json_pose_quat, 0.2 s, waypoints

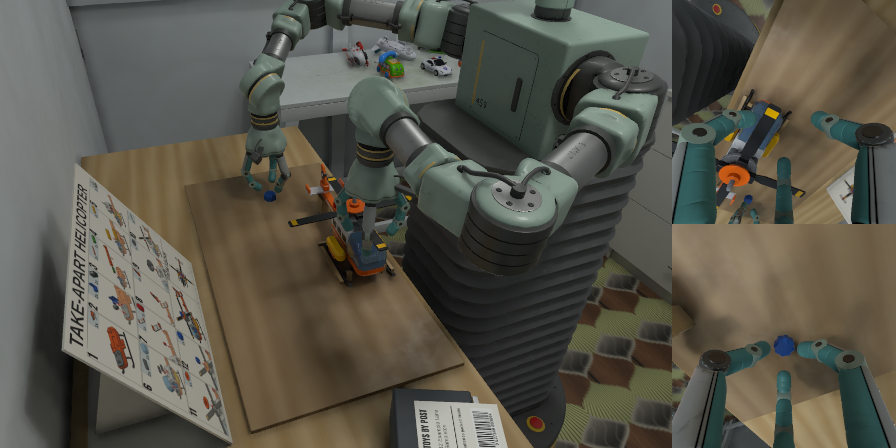R 489 -279 53, -1 0 -100, 52 -85 0, 37, tips 0 -26 147, 22 13 146, -23 13 146. L 407 99 147, 1 -1 -100, 48 88 0, 70, tips 0 43 145, 37 -21 145, -37 -22 145. Base. Camera 734 745 686, -31 -75 -58, -93 37 2
{"right": {"position": [0.489, -0.279, 0.053], "rotation": [0.001, 0.963, 0.270, -0.003], "gripper": 0.037, "thumb": [0.000, -0.026, 0.147], "index": [0.022, 0.013, 0.146], "middle": [-0.023, 0.013, 0.146]}, "left": {"position": [0.407, 0.099, 0.147], "rotation": [0.004, 0.249, 0.968, -0.002], "gripper": 0.070, "thumb": [0.000, 0.043, 0.145], "index": [0.037, -0.021, 0.145], "middle": [-0.037, -0.022, 0.145]}, "base": [0.000, 0.000, 0.000]}

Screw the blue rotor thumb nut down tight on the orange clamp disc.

{"right": {"index": [0.023, 0.013, 0.146]}, "left": {"position": [0.407, 0.099, 0.149], "rotation": [0.003, 0.249, 0.968, -0.002], "index": [0.037, -0.022, 0.145], "middle": [-0.038, -0.022, 0.145]}}
